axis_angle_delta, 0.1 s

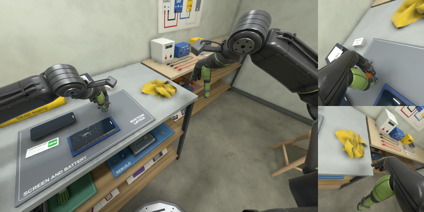R 456 -243 945, 0 0 -100, 100 0 0, 96, tips 15 -12 123, 21 106 124, 4 106 125, -13 107 122, -28 104 102. L 512 139 853, 3 -3 -100, -100 4 -3, 6, tips 16 -34 125, 20 -51 122, 2 -59 122, -10 -41 62, -21 -39 57. Base. Camera 103 -16 1198, 72 -14 -68, -19 -98 0

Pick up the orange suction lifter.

right position: 0.0 0.0 0.0; rotation: -0.61 -0.79 0.07 0.1
left position: -2.6 1.5 0.4; rotation: -0.03 0.05 1.00 15.1; gripper: 0.0; thumb: -0.1 -1.6 -0.5; index: 0.0 0.2 -0.1; middle: 0.2 0.9 -0.4; ring: 0.0 0.0 0.0; little: 0.0 0.0 0.0
base: 0.0 0.0 0.0
